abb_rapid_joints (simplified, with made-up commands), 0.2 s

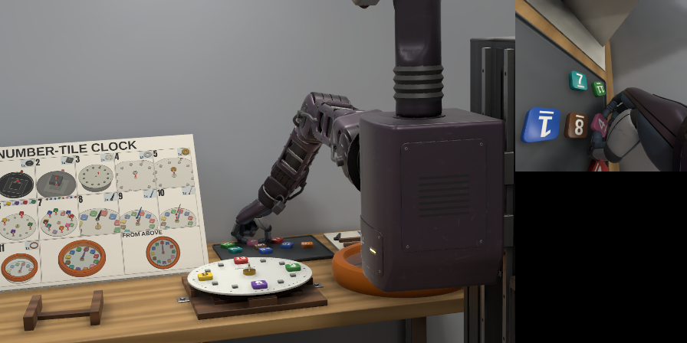R joints -10 100 -69 49 -141 -27 -102, 201 -762 782, -10 -24 -97, 91 -41 1, 12, tips 14 21 90, 15 55 91, 5 37 62, -8 34 55, -18 33 50. Torso joints 563. Base. Camera 391 1105 1276, -11 -98 -17, -99 12 -4
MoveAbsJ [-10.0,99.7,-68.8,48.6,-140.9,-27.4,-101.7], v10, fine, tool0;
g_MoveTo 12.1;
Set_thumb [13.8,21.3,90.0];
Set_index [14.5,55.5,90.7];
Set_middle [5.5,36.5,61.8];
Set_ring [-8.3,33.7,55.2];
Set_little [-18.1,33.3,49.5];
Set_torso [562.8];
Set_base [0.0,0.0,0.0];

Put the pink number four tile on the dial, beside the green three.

MoveAbsJ [-10.3,99.4,-68.6,48.3,-141.3,-27.5,-101.5], v10, fine, tool0;
g_MoveTo 0.0;
Set_thumb [14.9,32.5,85.7];
Set_index [16.3,45.1,85.5];
Set_middle [5.4,36.5,59.2];
Set_ring [-8.3,33.7,52.2];
Set_little [-17.1,33.3,47.5];
Set_base [-0.1,-0.1,0.0];
